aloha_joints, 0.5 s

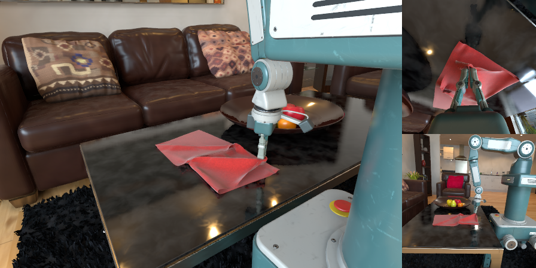R joints 10 78 117 -1 -20 139, 341 -57 505, 9 -1 -100, -52 85 -5, 2. Base. Camera -49 347 790, 80 -46 -38, -52 -85 -5
[0.180, 1.353, 2.046, -0.015, -0.345, 2.428, 0.02, 0.000, 0.000, 0.000]

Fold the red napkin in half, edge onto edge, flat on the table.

[0.225, 1.438, 1.990, -0.022, -0.386, 2.441, 0.00, 0.000, 0.000, 0.000]
